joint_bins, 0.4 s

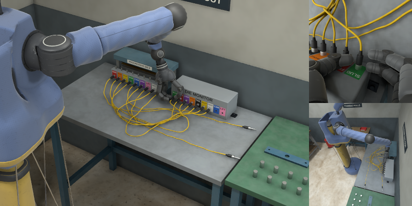R joints 94 31 -130 82 -75 -1 55, 798 -421 34, -11 -39 -92, 6 92 -39, 27, tips 0 -26 159, 15 24 160, -15 23 159. Torso joints 837. Base. Camera -1209 -1219 1414, 76 35 -55, 41 -91 0

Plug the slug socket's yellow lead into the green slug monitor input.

137 133 126 147 126 127 140 58 128 129 127 128 127 128 128 130 128 125 128 128 128
